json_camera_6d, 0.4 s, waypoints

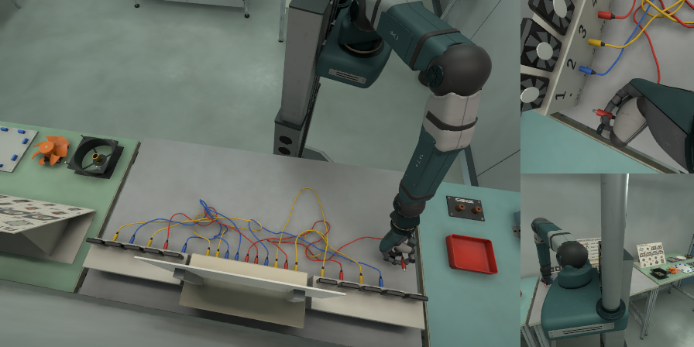R 453 286 844, 59 79 17, -60 29 74, 1, tips 17 35 106, 19 55 108, 7 45 62. Base. Camera 943, -1 -44 -90
{"arm": {"position": [0.453, 0.286, 0.844], "rotation": [-0.534, 0.544, -0.647, -0.603, 0.292, 0.743], "gripper": 0.001, "thumb": [0.017, 0.035, 0.106], "index": [0.019, 0.055, 0.108], "middle": [0.007, 0.045, 0.062]}, "base": [0.000, 0.000, 0.000]}

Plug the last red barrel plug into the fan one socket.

{"arm": {"position": [0.444, 0.319, 0.838], "rotation": [-0.640, 0.523, -0.563, -0.550, 0.199, 0.811], "gripper": 0.000, "thumb": [0.020, 0.049, 0.097], "index": [0.022, 0.041, 0.098], "middle": [0.007, 0.045, 0.063]}, "base": [0.000, 0.000, 0.000]}
